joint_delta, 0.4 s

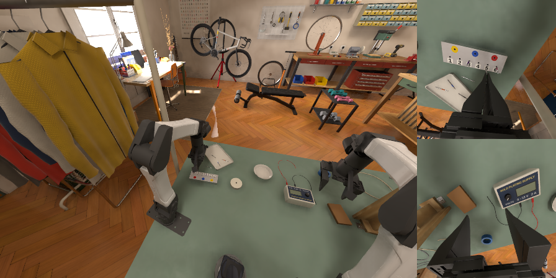R joints 1 24 76 79 89 3, 399 -292 118, 2 1 -100, 4 100 2, 75. L joints 1 1 115 62 89 16, 300 284 72, 5 -1 -100, -27 96 -2, 2. Camera -84 37 655, 69 33 -65, 43 -90 0

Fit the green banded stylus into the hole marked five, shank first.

L500507523474499496498
